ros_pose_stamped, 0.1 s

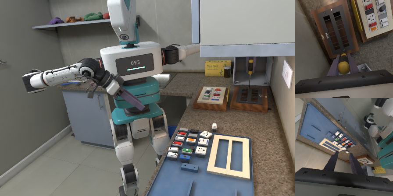R 421 -59 284, 0 67 -75, -100 0 0, 46. L 36 830 179, 2 0 -100, -77 -63 -1, 29. Base. Camera 1238 -209 666, -90 21 -39, 27 96 -11
right_pose: {position: {x: 0.4212, y: -0.0592, z: 0.2838}, orientation: {x: -0.660, y: 0.661, z: 0.253, w: 0.252}}
right_gripper: {position: 0.0455}
left_pose: {position: {x: 0.0361, y: 0.8302, z: 0.1792}, orientation: {x: -0.904, y: 0.428, z: -0.008, w: 0.004}}
left_gripper: {position: 0.0288}
base: {forward: 0.0000, left: 0.0000, turn_left: 0.000}

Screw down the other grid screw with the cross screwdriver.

right_pose: {position: {x: 0.4210, y: -0.0592, z: 0.2840}, orientation: {x: -0.660, y: 0.661, z: 0.253, w: 0.252}}
left_pose: {position: {x: 0.0360, y: 0.8314, z: 0.1793}, orientation: {x: -0.981, y: 0.192, z: -0.006, w: 0.006}}
left_gripper: {position: 0.0001}
